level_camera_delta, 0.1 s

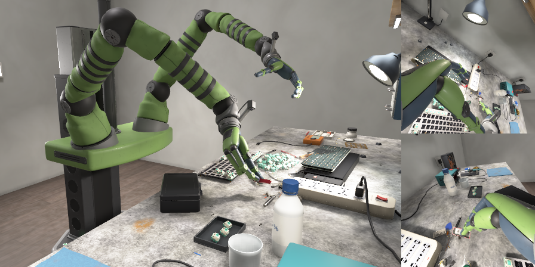R 151 295 776, 55 77 -32, -54 3 -84, 0, tips 17 32 147, 16 47 143, 6 34 74. L 251 65 1030, -43 42 -80, -87 -43 24, 118, tips 15 27 141, 23 -110 144, 6 -110 144. Camera 345, 0 22 97, 100 -1 0

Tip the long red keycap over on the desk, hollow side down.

R487501492480491509500t499502500i500498499m500500498 L500500500
